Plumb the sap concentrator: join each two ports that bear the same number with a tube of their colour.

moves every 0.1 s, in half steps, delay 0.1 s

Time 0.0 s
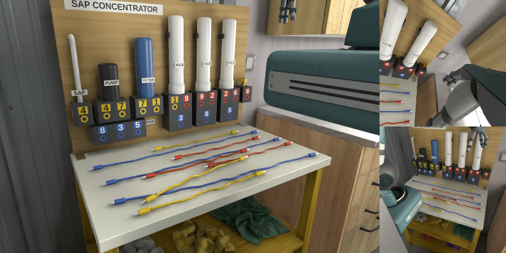C518 R583481479499600500507500600096t515488623i521606624m504606625e580393369

hold
Rm500498500
Ri498500500m500481499
Ri496500500m500456485
Ri495500500m501444462
Rm502457456
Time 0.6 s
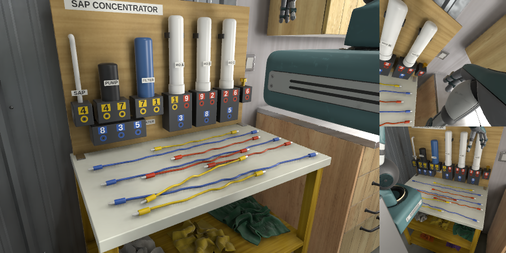C518 R583481479499600500507500600077t515488623i517605624m505554601e580393369

Rm502480467
hold
Ri499502499m501498493
Rt500501500i499498500m500500495
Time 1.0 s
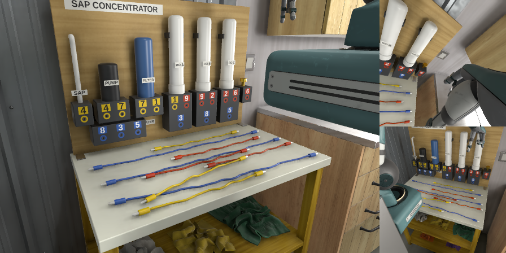C518 R583481479499600500507500600071t515488623i516604624m506543578e580393369

R500506500t500511501i499487501
R499514503501498497500t500514501
R499528507500494496500t500514499i500491499
R498544510502492495500t500512493i500492490
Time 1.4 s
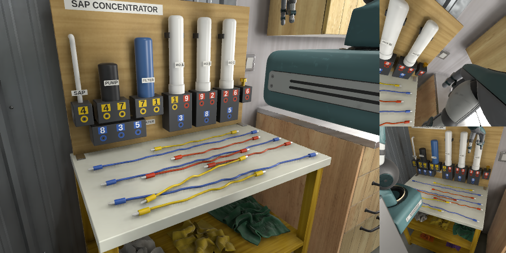C518 R583485479501600500504500600049t515503624i515590625m506544574e580394371

R495566515503488492500t500513486i500489484
R494586518504484490500t500511484i501489483
R493596518503482488500t501511488i501491490
R493598520503482488500t501512494i501490496
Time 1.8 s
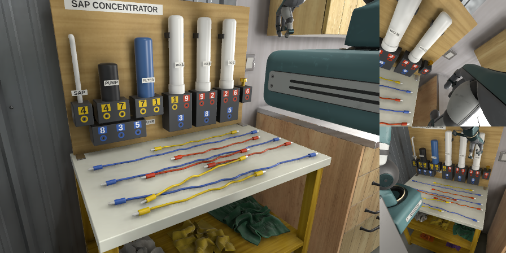C518 R582501483508600503494498600029t516516608i516577608m506544574e580397382

R493598520503482488500i501488500
R493598518505482487500t501510499i501489500
R493596518505482487500t501507500i501495500
R493596520505484487500i501497500
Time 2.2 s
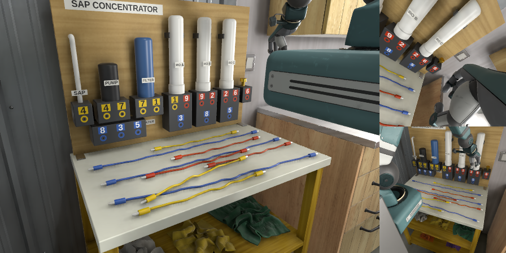C518 R581525488518598508478496598010t517529607i518565608m506544574e580405398

R493596520505484487500t500499500
R493598520505482487500t500499500
R493596520505482487500t500501500
R493598518505484487500t500501499i500497498
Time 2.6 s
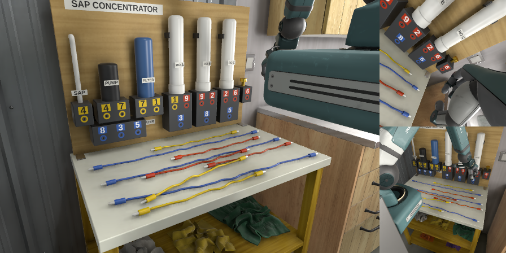C518 R580543492525596513467496594010t517529607i518564608m506544574e579417414

R492598521505484487500t501507497i501492496m500500497
R492596521505484487500t500501500i499500500m500500501
R492596521505484487500m500500501
R492596523505484487500
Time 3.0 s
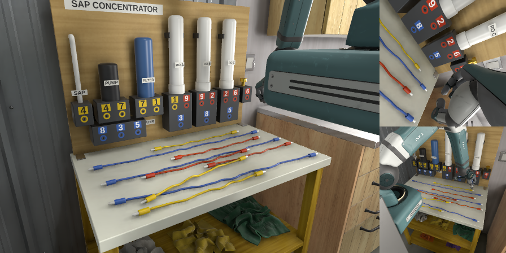C518 R579567497533592521454497589006t517531606i518562608m506543574e578435427

R491594525505484485500
R488594529505482485500
R488582533505484487500
R487562536504488490500
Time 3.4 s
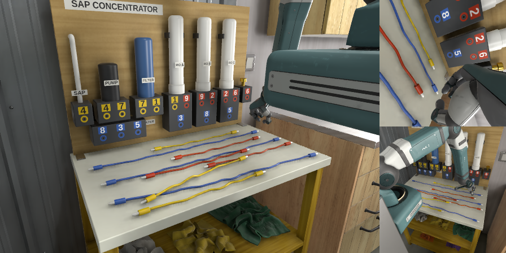C518 R577584503539588527445499583008t517531606i518563608m506544574e577454435

R488540533503490492500
R491524525502494495500
R494512516501496497500
R496504506502498499500
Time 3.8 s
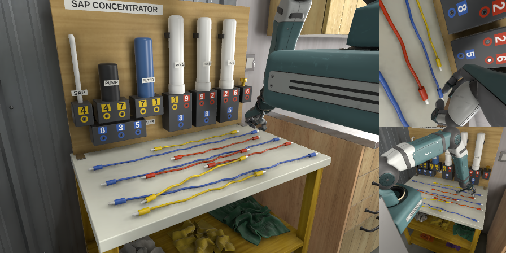C518 R576591509541586530440501580008t517531606i518563608m506544574e575463437

hold
hold
R497510499
R496522500
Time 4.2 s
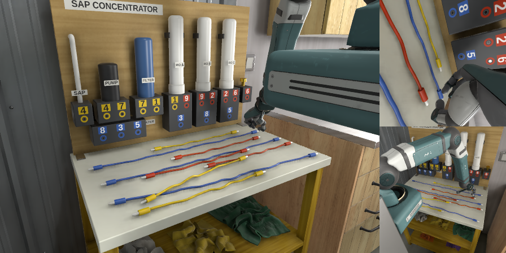C518 R575591509541586531440500580008t517531606i518563608m506544574e575464437

R494534500
R494538500500498500500
R495538498
R495532498
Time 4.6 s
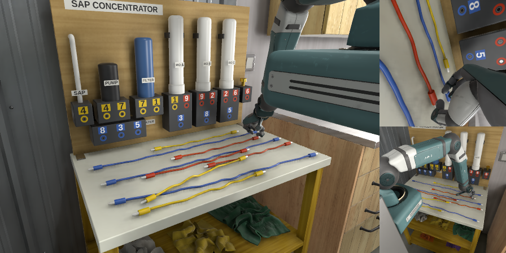C518 R574599509541586531439500579008t517531606i518563608m506544574e575471438

R497522499
R497514499
hold
R500508500
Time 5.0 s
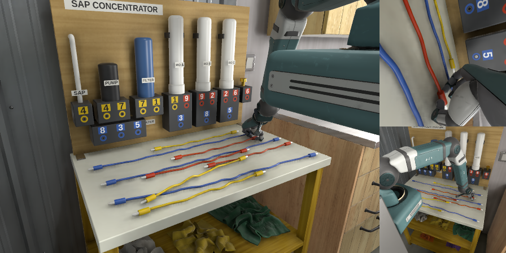C518 R574602509541586532439500579007t517531606i518562607m506544574e574474438

Rt501500500
hold
hold
Ri499502502
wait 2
Rt501504500i500496501
hold
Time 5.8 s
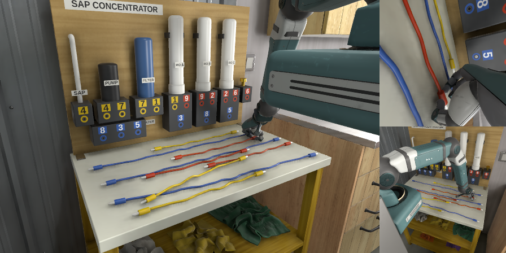C518 R574602509541586532439499579007t517531606i518562607m506544574e574474438

hold
Rt500499500i500500501
R502508495t501504498i501495498m500500498
Rt501511494i502489494m500500497
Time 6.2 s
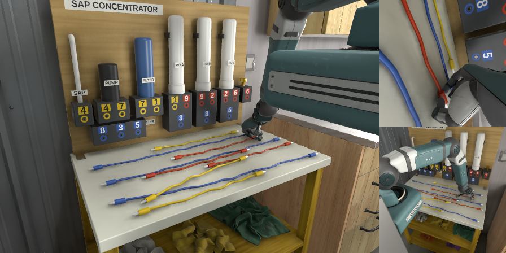C518 R573602510541586532439499579003t517533606i518560607m506543574e574474438

R502504495t502516491i503485491m500500497
R502500495t502514492i503486492m500500497
Rt502515492i503485492m500500497
R502500499m500500497
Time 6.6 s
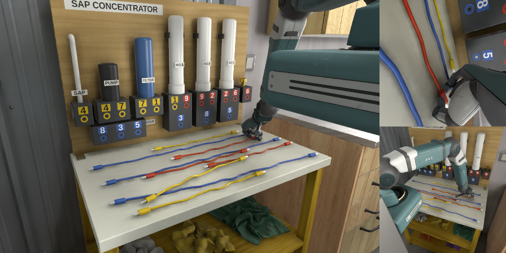C518 R574602509541586531439500579001t518535605i519559607m506544571e574474438

Rt501511494i502488494m500500497
Rt500507497i501492496m500500497
Rt500505497i501493497m500500497
Rm500500497
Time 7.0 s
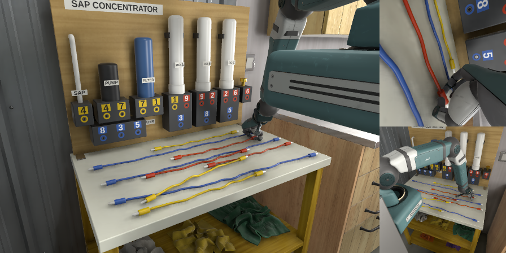C518 R574602509541586531439500579001t518535606i518559607m506544566e574473438

R500492500499498498500m500500497
R500480500498496496500
R499468503497492493500
R498462501495486487500m500501499
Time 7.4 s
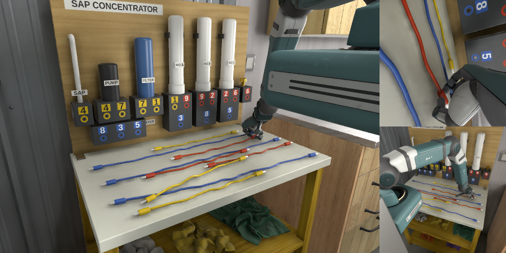C518 R574598509542585532437503577002t518534605i518558607m506544564e574470437

R498454501492480482500
R498450501491476478500
R498446501491474478500
R498446501491474478500
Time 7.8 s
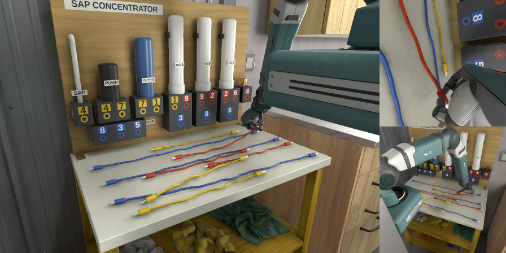C518 R573589509549580534428516567002t518534605i518558607m506545563e573459436

R498444501491474478500
R496446502491474478500
R494446502491472478500
R494448500489472479500
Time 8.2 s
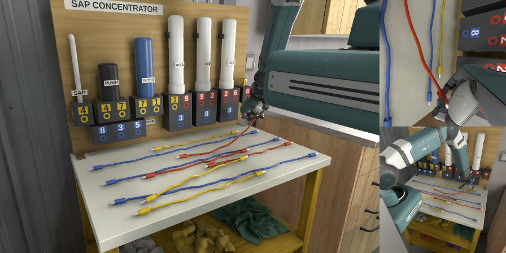C518 R573577510554574540420532550002t518534605i518558607m506545563e572449433

R494448500490472481500
R490448502492472482500
R486450504492472482500
R481454506490470482500
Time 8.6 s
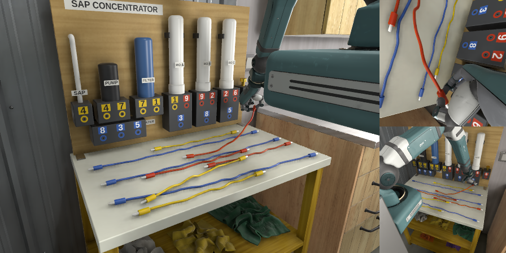C518 R571565510555569547417547530002t518534605i518558607m506545563e571441429

R473464507491470484500
R465476509492470486500
R460488508492468486500
R456498510494468485500
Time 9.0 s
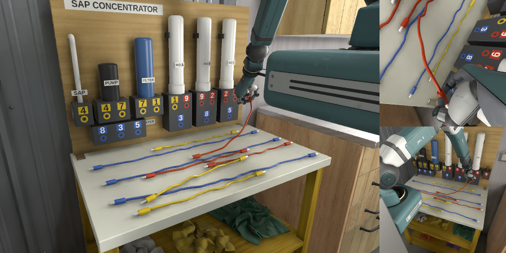C518 R563558512551565556420559505002t518534605i518558607m506545563e567438428

R456506514494468485500
R458510520492468486500
R463516525492468486500
R469524530494468485500t501507498i502492496
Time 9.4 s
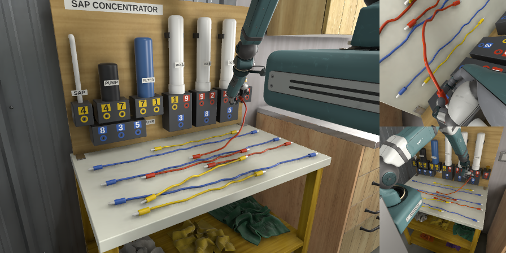C518 R554560517543563564428567482002t518534605i518558607m506545563e563444429

R474526531495470487500t501509497i502491495
R479522526495476489500t501510496i502489494
R485518521497482493500i502490494
R491512515498488494500t500506497i501493496m500501499
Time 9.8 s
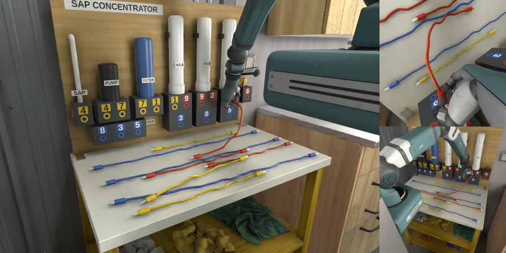C518 R549565522537562569438572468002t518535606i518558608m506545563e561453432

R497506508498492496500
R499502503
hold
hold
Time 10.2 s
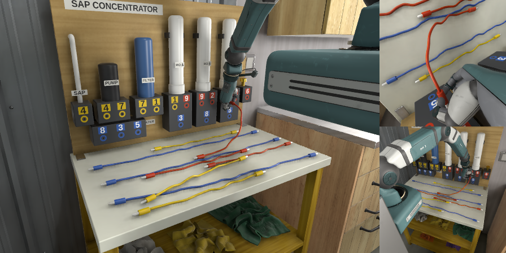C518 R549566524534562570441572465003t518534606i518558607m506546562e560455433

hold
R497498503
R495496509
R493494509
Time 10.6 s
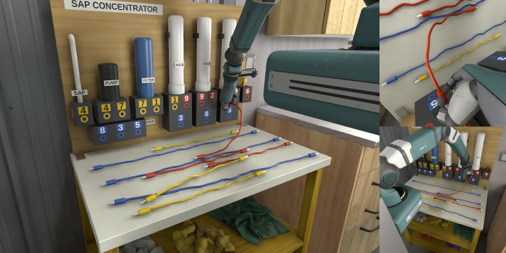C518 R548566525534562570441572465003t518534606i518558607m506546562e560456433

R493494509
R493496509
R494498511500498500500
R494500511
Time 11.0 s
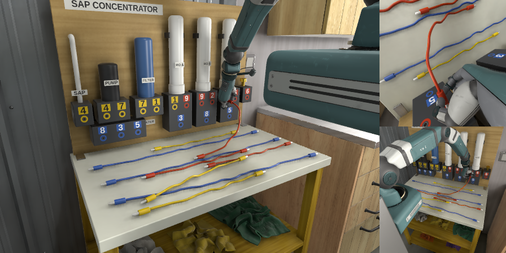C518 R547565527534563570441572464003t518534606i518558607m506546562e560458433

R492498512
R491494510t501507497i502492495m500500501
R491492510t500509496i502490494
R494494511t500511495i502489493
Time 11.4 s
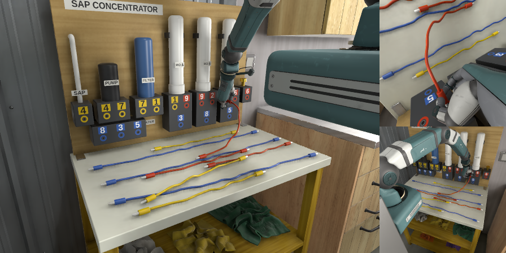C518 R546565528534563570441572464002t519535606i519558607m506546562e559459434

R497496512t500512494i503487492
R498500510t500514493i503485491
R497500508i503485490
hold
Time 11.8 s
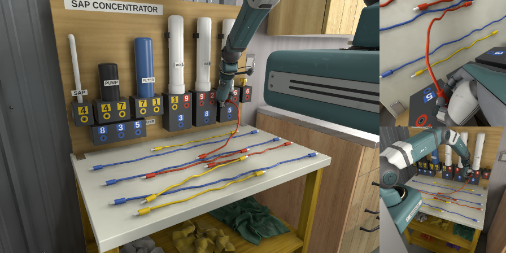C518 R545565529534563570441572464002t519535605i519558607m506546563e559461434

R497498508
R496498506
hold
hold
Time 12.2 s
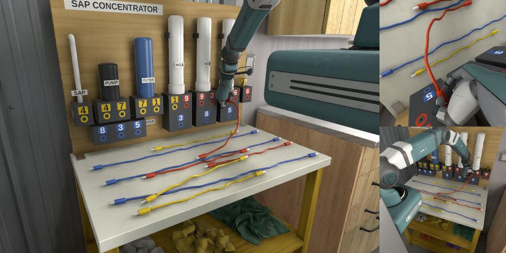C518 R545565529534563570441572464002t519535605i520558607m506546563e559461434

R499500503t500511495i501488493
R499502498t500504498i500496498
R505504487t500499500i499501500
R513504475t500497500i496504500
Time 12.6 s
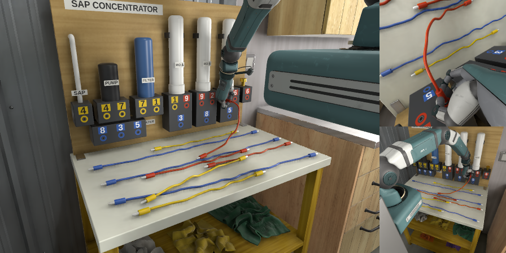C518 R545565529534562571441572464003t520534606i523558607m506546563e559459434

R520500470
R519500468500502500500
R511500480i499502500m500499502
Rt499500500i498502500m500498506
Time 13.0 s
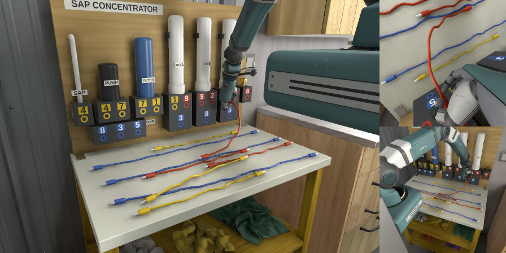C518 R548565523534562570441572465007t520532606i521561607m506546563e560453432

Rm500498507
Rt498499501m500499507
Rt498504501i499496501m500500506
R501500502t499504501
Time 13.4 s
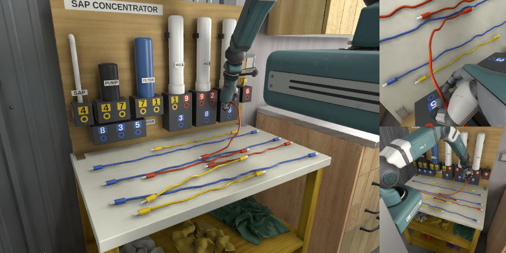C518 R549565523534562570441572465007t518531606i519563607m506543571e560453432

Ri500496500m500500503
R501500502t500503500i500495500
R499500503i501495500
R500500504i501495500
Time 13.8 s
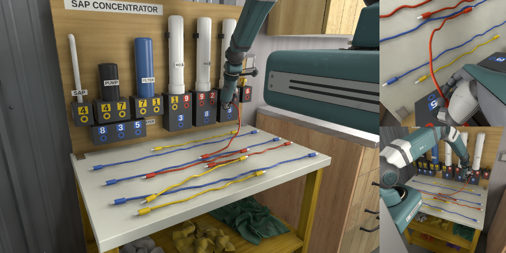C518 R549565523534562570441572465000t517536607i518558608m506543574e560454432

R498498505t500496500i501495500
R497498508i500495499
R495498509i500495499
R492498512i501495499
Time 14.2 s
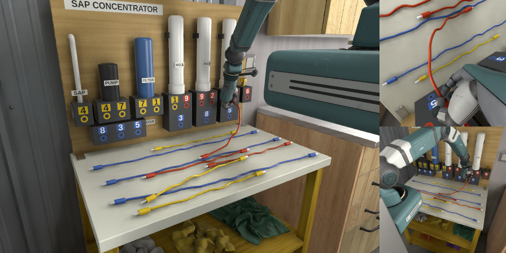C518 R548565524534562570441572465000t518533607i519552608m506543574e560455433

R492498517500498500500
R491496519t500502499i500499499
R488496523t500507497i501496497m500500498
R486496528t500511495i501492495m500500497
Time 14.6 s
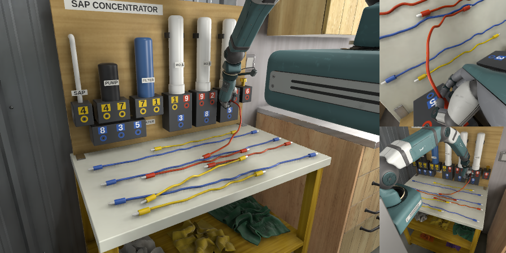C518 R548565525534563570441572464000t519533606i520551607m506543574e560457433

R485494530t500509496i501492496
Rt499508497i500492497m500500497
R489494520m500500497
R495496513t499509496i500491496m500500497
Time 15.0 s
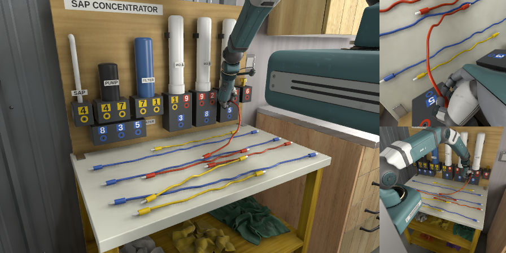C518 R547565526534563570441572464000t519535606i521551606m506543571e559458433

R502500504m500500497
R506500498m500500497
R506500493t500510495i500490495m500500497
Rm500500497
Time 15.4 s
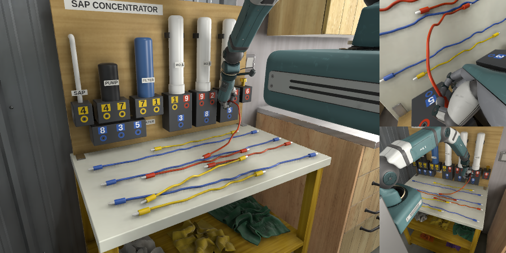C518 R547565526534562571441573464000t519535606i521551607m506543567e560456433

R504500498m500500497
R506500500m500501498
Rm500501498
R504500498
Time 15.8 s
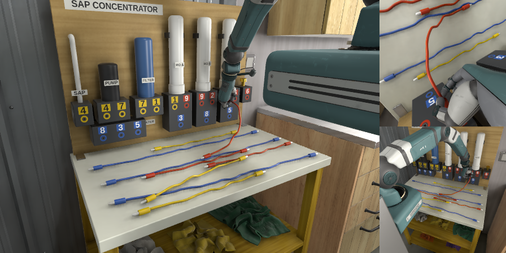C518 R547565525534562571441573464000t519535606i519552607m506544564e560456433

Rm500501499
hold
Rt500509495i502492495m500500501
R501498497t499503497i500500498m500500504
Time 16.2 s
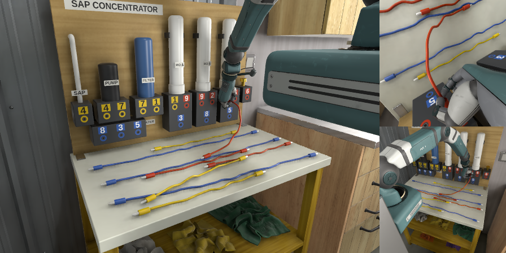C518 R547565525534562571441573464000t519535606i519552607m506545563e560456433

R500494494t499498500i499509500m500500506
R497492488t499496501i499511501m500499506
R493484479499502503500t500495501i499510501
R492474471499506503500t500497500i499505500m500500503
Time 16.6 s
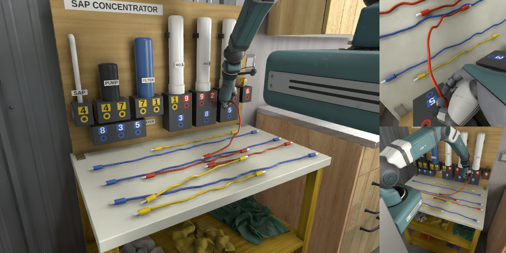C518 R547564524534562570441572464005t518533607i518561608m506544569e560453432

R499470466500514506500m500500505
R506468463502524510500i500499500
R510470461502532514500m500500502
R508474457500534515500m500500501
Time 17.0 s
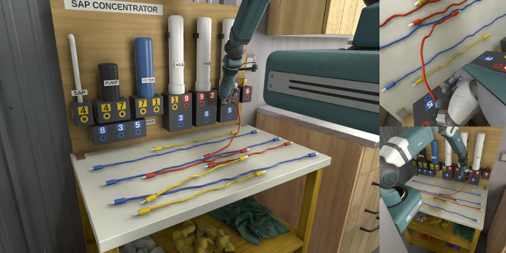C518 R548557516539564566432569474008t518531606i518564608m507544574e560442428

R500480454500532515500
R490486450500532515500
R482490447501532517500
R476494447501532517500
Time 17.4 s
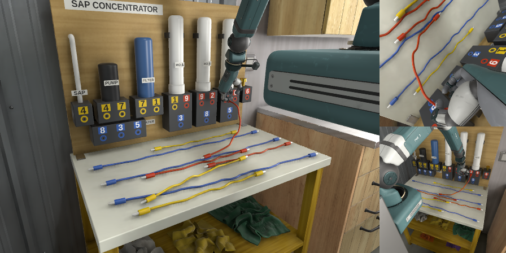C518 R547553504547569554419559495008t518531606i518563608m507544574e560433423

R472498449500530520500
R470498450500530520500
R468500450500530520500
R466504449500530520500
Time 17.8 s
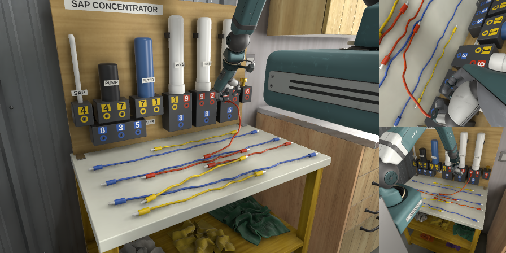C518 R540553493548576544413547514008t518531606i518563608m507544574e557428419

R466508449498530520500
R466512451498528520500
R469516452498528520500
R470522454498528520500
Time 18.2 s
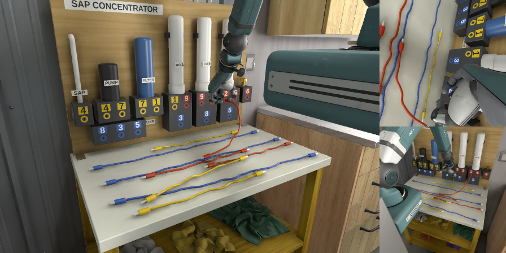C518 R534556482544584532412533533008t518531606i518563608m507544574e554425416

R472530460496530521500
R474538463496530521500
R478542468496528521500
R482544473498528520500
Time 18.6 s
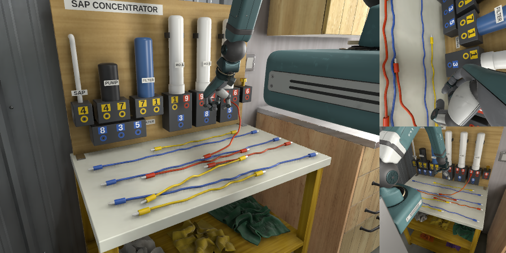C518 R529563474537590522416522549008t518531606i518563608m507544574e550429417

R485546476498528520500
R487548479496528521500
R488550481496530521500
R489550483496530521500
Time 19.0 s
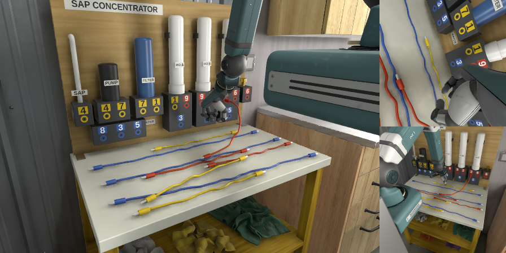C518 R525574468525596512428510568008t518531606i518563608m507544574e547436420

R491550484496528521500
R491550484496528521500
R492544486495526519500
R493538488496522517500
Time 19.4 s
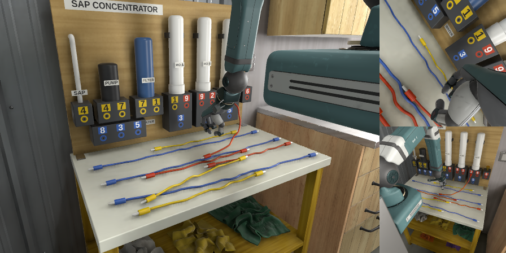C518 R522585465511599505443503582008t518531606i518563608m507544574e544445424

R494528492498516512500
R498518494499510509500
R498510496
hold
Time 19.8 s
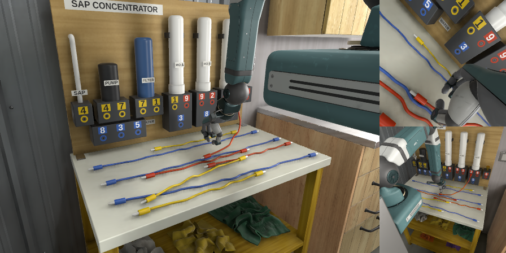C518 R522589463505600503450500586008t518531606i518563608m507544574e543450425

R500500500500500500500
R500500500
hold
R497510497
R491524495499502503500
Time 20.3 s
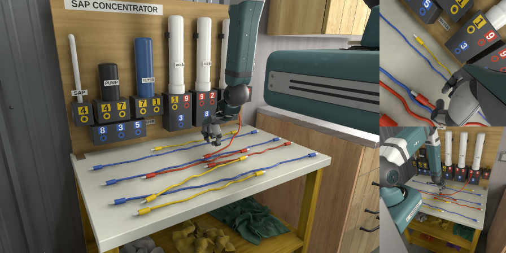C518 R521591463504600503450500586008t518531606i518563608m507544574e543451425

R488536492497502503500
R486542493497502503500
R491538493499502503500
R494528496499502503500
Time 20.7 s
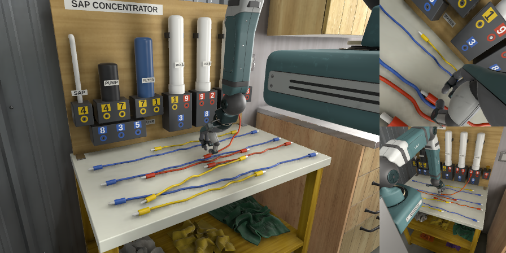C518 R519599461502600501451500587008t518531606i518563608m507544574e541459426

R494516500
R491506510
R490502517
R491502519
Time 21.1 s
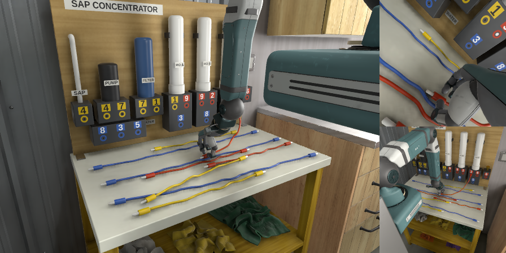C518 R517601463502600501452500587008t518531606i518563608m507544574e540461427

R491504519
R490504517
R490504517
R490506517
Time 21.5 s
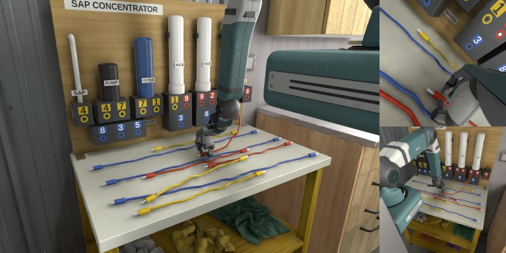C518 R515602467502600501451500587008t518531606i518563608m507544574e540463427

R493506514
hold
hold
Rt500501501i500498500
